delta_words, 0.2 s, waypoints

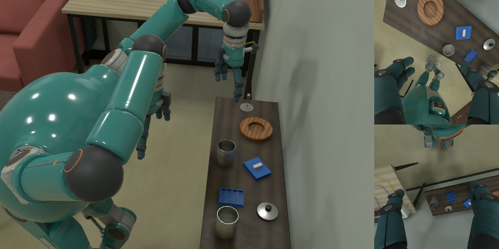R -67 653 694, 0 100 0, 31 0 95, 126, tips 0 -75 146, 12 74 147, -12 74 147. L 145 681 940, 0 100 0, 34 0 -94, 93, tips 0 57 146, 12 -53 147, -12 -53 147. Base. Camera 950, 2 67 74, 100 -3 0

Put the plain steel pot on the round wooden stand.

R right 0 L right 2 down 25 near 12 ccw 21 close 10t500494500i500504500m500504500 B500500500
